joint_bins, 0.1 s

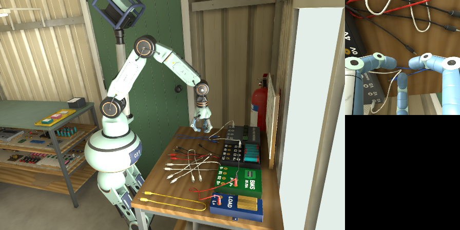R joints -13 26 106 -2 43 -130, 457 107 115, -2 0 -100, -80 59 1, 24, tips 0 -20 133, 17 10 133, -17 10 133. Torso joints 299. Base. Camera 714 -1019 711, -33 86 -39, 94 32 -9

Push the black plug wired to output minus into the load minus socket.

127 127 130 126 126 121 43 128 128 128 128 128 128 128 128 128 128 128 128 128
